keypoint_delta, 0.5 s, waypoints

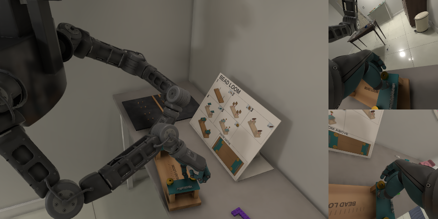R 111 771 702, 1 100 0, 98 -1 -21, 38, tips 15 20 125, 24 73 125, 6 73 125, -10 40 65. L -23 771 879, 0 100 1, 67 0 74, 39, tips 15 -20 124, 23 -73 125, 6 -73 125, -10 -40 66. Base. Camera 866, 0 56 83, 100 0 0

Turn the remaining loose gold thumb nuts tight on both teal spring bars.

R498469500500499497501499504t500500500i500501501m501500500r500500500 L503476501494500504504500496t500500500i500500500m500500500r500500500
